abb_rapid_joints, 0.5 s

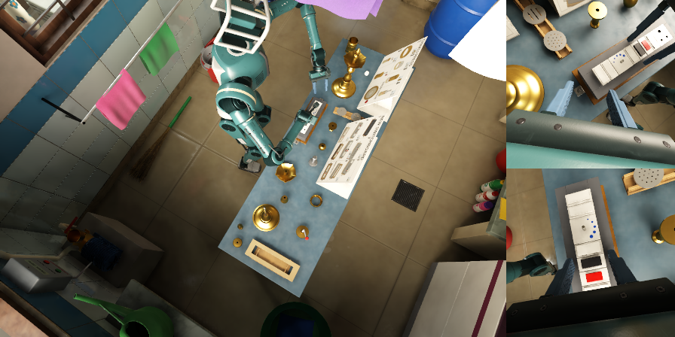R joints 49 36 -85 103 -126 49 0, 404 -29 823, 17 47 -87, 94 -35 0, 56. L joints 81 49 -117 107 -104 28 -5, 443 131 874, 23 -49 -84, -91 -41 -1, 56. Torso joints 469. Base. Camera 323 -883 2437, -11 29 -95, 98 17 -6
T_ROB_R: MoveAbsJ [49.0,35.7,-85.0,102.9,-126.5,49.3,-0.5], vmax, fine, tool0;
T_ROB_R: g_MoveTo 55.9;
T_ROB_L: MoveAbsJ [81.5,49.4,-116.7,106.6,-104.2,28.0,-4.7], vmax, fine, tool0;
T_ROB_L: g_MoveTo 55.9;
Set_torso [468.5];
Set_base [0.0,0.0,0.0];

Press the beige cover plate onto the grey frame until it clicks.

T_ROB_R: MoveAbsJ [50.9,49.3,-83.9,114.0,-122.0,48.5,-1.6], vmax, fine, tool0;
T_ROB_R: g_MoveTo 95.9;
T_ROB_L: MoveAbsJ [81.4,49.4,-116.7,106.5,-104.2,27.9,-4.8], vmax, fine, tool0;
Set_base [0.1,0.1,0.0];
